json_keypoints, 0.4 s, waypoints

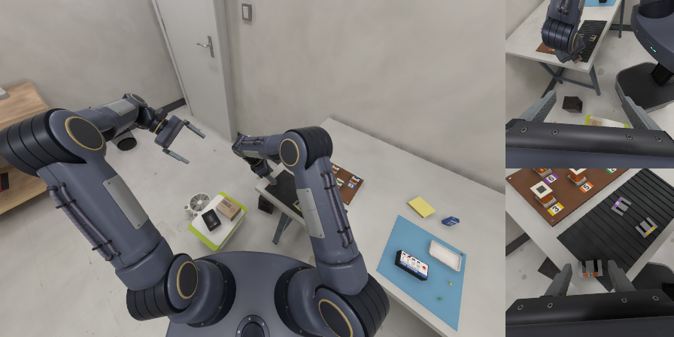R 513 -51 49, 1 -57 -82, -97 -19 12, 59. L 488 261 231, -8 -74 -67, -91 33 -25, 110. Camera 49 8 689, 61 4 -79, 7 -100 0
{"right": {"points": [511.4, 17.5, 147.4, 551.1, -43.8, 44.3, 473.9, -58.8, 53.9]}, "left": {"points": [497.9, 349.5, 312.2, 429.3, 282.7, 214.9, 547.5, 239.7, 248.0]}}

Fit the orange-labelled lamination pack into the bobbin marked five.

{"right": {"points": [511.5, 20.4, 145.3, 551.3, -41.3, 42.5, 474.0, -55.9, 51.8]}, "left": {"points": [497.9, 348.8, 312.5, 429.3, 282.1, 215.2, 547.4, 239.1, 248.3]}}
